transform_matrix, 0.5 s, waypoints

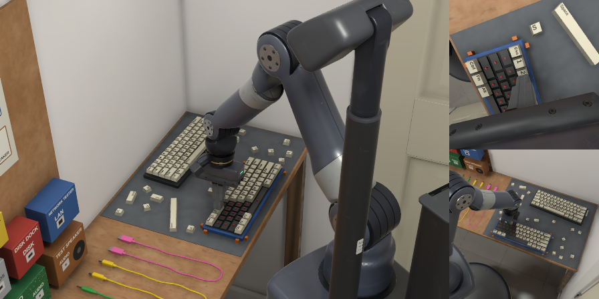R 460 99 42, -7 11 -99, 84 55 0, 0. Base. Camera -745 835 1252, 68 -43 -59, -54 -84 -2
matrix: -0.541 0.838 -0.074 0.460 0.830 0.546 0.113 0.099 0.135 0.000 -0.991 0.042; gripper: 0.000
base: 0.000 0.000 0.000

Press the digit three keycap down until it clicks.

matrix: -0.541 0.838 -0.072 0.459 0.830 0.546 0.117 0.100 0.137 0.004 -0.991 0.039; gripper: 0.028
